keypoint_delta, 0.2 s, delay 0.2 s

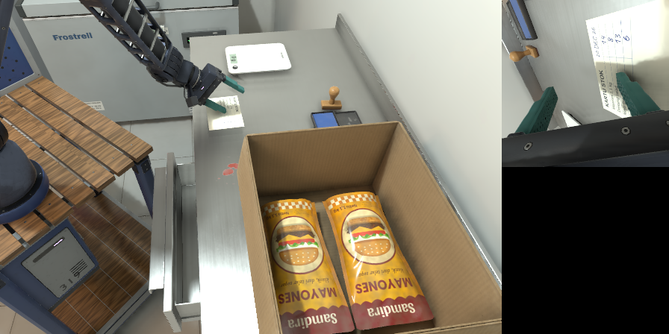R -57 689 858, 76 64 12, -63 77 -11, 80. Camera 1635, 0 76 65, 100 0 0

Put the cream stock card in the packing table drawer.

R433502531504498493496504496
